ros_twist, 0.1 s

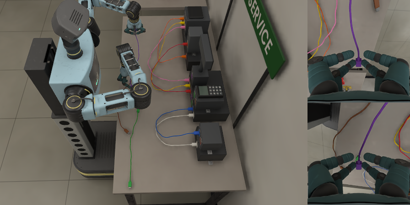R 279 63 120, 9 -23 -97, 92 38 0, 17, tips 19 -17 109, 19 17 109, -19 14 130, -19 -13 130. L 302 426 173, -1 27 -96, -100 -3 1, 17, tips 19 17 109, 19 -16 109, -19 -14 129, -19 13 130. Base. Camera 382 -781 1270, 2 53 -85, 100 -3 1

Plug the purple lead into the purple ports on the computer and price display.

right_twist: {linear: {x: -0.023, y: 0.035, z: 0.004}, angular: {x: -0.03, y: -0.03, z: 0.00}}
right_gripper: {position: 0.018}
right_thumb: {thumb_x: 0.000, thumb_y: 0.000, thumb_z: 0.000}
right_index: {index_x: 0.000, index_y: 0.000, index_z: 0.000}
right_middle: {middle_x: 0.000, middle_y: 0.000, middle_z: 0.000}
right_ring: {ring_x: 0.000, ring_y: 0.000, ring_z: 0.000}
left_twist: {linear: {x: -0.024, y: 0.037, z: -0.009}, angular: {x: -0.03, y: -0.03, z: 0.00}}
left_gripper: {position: 0.017}
left_thumb: {thumb_x: 0.000, thumb_y: 0.000, thumb_z: 0.000}
left_index: {index_x: 0.000, index_y: 0.000, index_z: 0.000}
left_middle: {middle_x: 0.000, middle_y: 0.000, middle_z: 0.000}
left_ring: {ring_x: 0.000, ring_y: 0.000, ring_z: 0.000}
cmd_vel: {linear: {x: -0.007, y: 0.009}, angular: {z: 0.01}}
